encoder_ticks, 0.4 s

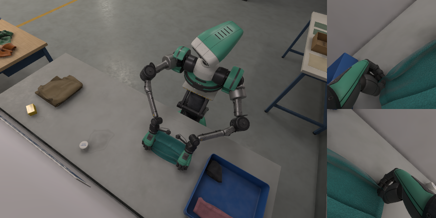R joints 105 24 -123 78 64 -44 74, 639 -95 17, -1 0 -100, 100 0 -1, 2, tips 16 43 122, 21 61 125, 4 59 125, -12 54 121, -28 57 109. L joints 69 35 -71 83 36 -62 53, 639 141 15, 5 0 -100, -100 0 -5, 3, tips 16 -42 121, 21 -60 124, 4 -62 124, -12 -59 122, -27 -61 109. Torso joints 241. Base. Camera 1018 168 1161, -51 -25 -82, -50 86 5
3237,2317,652,2940,2773,1544,2890,2,16,43,122,21,61,125,4,59,125,-12,54,121,-28,57,109,2828,2448,1238,2998,2458,1342,2651,3,16,-42,121,21,-60,124,4,-62,124,-12,-59,122,-27,-61,109,241,0,0,2048

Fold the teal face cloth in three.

3232,2315,650,2935,2776,1544,2887,0,17,51,118,20,52,122,4,55,124,-12,54,121,-28,58,109,2822,2454,1238,3010,2453,1340,2658,0,16,-48,119,20,-53,123,4,-58,123,-13,-57,122,-27,-59,109,240,0,0,2048
